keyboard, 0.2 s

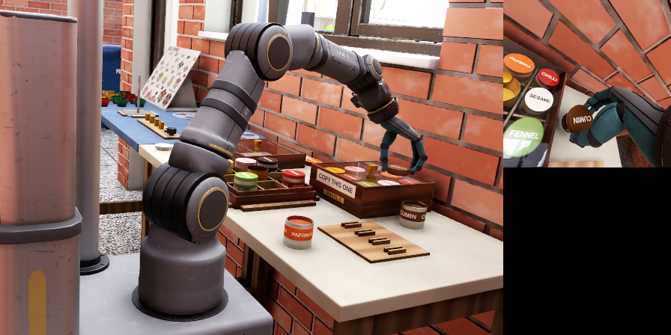R 337 253 1108, 0 100 0, 100 0 -2, 44, tips 12 11 104, 18 68 106, 3 67 105. Base. Camera 1175, 2 25 97, 100 -9 0

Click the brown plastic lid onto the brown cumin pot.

> d14 f2 s6 q8 x15
